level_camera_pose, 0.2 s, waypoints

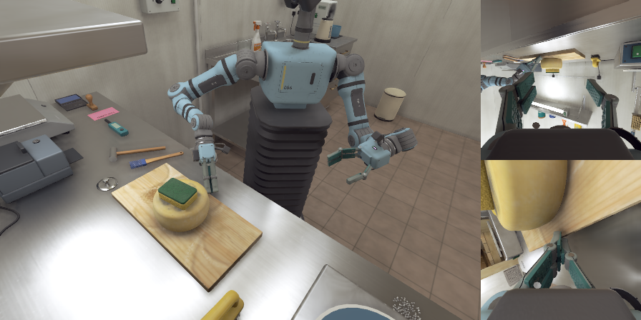R -66 607 601, 19 67 -71, -18 74 65, 0. L 344 497 597, -89 34 -31, 33 0 -95, 90. Camera 639, 3 62 78, 100 -5 0
R484652400519567429482574565000 L586624399411534469533500405090

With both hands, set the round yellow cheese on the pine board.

R478653395520566427482575563000 L585625399411534470533501405090
